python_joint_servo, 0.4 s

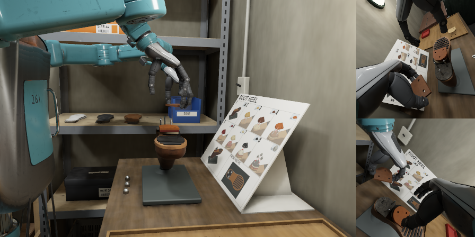R joints 110 1 -87 94 -112 97 -84, 462 67 279, 0 0 -100, 100 -8 0, 69, tips 15 5 125, 21 89 125, 4 89 125. L joints 102 52 -91 96 103 -57 -15, 523 187 228, -1 0 -100, -54 84 0, 53, tips 15 -10 124, 23 -78 125, 6 -78 125. Torso joints 345. Base. Camera 308 -702 314, 24 96 -15, 97 -24 2
right.servo_j([1.916, 0.020, -1.526, 1.648, -1.959, 1.687, -1.470])
right.gripper.move(0.069)
right.move_thumb(0.015, 0.005, 0.125)
right.move_index(0.021, 0.089, 0.125)
right.move_middle(0.004, 0.089, 0.125)
left.servo_j([1.775, 0.901, -1.590, 1.683, 1.806, -1.002, -0.259])
left.gripper.move(0.053)
left.move_thumb(0.015, -0.010, 0.124)
left.move_index(0.023, -0.078, 0.125)
left.move_middle(0.006, -0.078, 0.125)
torso.move(0.345)
base.move(0.000, 0.000, 0.000)

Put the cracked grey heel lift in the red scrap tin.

right.servo_j([1.834, -0.120, -1.592, 1.495, -2.042, 1.631, -1.449])
right.gripper.move(0.070)
right.move_thumb(0.015, 0.004, 0.125)
left.servo_j([1.751, 0.888, -1.557, 1.606, 1.882, -1.050, -0.438])
left.gripper.move(0.038)
left.move_thumb(0.015, -0.021, 0.123)
left.move_index(0.023, -0.072, 0.124)
left.move_middle(0.007, -0.073, 0.123)
torso.move(0.343)
